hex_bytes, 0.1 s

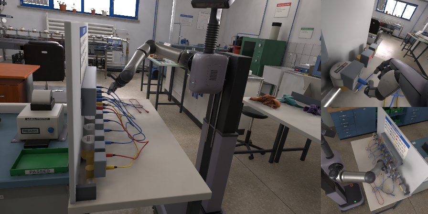R -283 398 1313, -52 85 -10, -19 0 98, 12, tips 15 22 90, 14 57 92, 6 37 62, -9 34 55. Base. Camera 1352, 3 32 95, 99 -10 0

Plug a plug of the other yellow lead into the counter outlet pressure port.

8017F07FD800800800D9A8008008008008008008008008008008008008007C1800
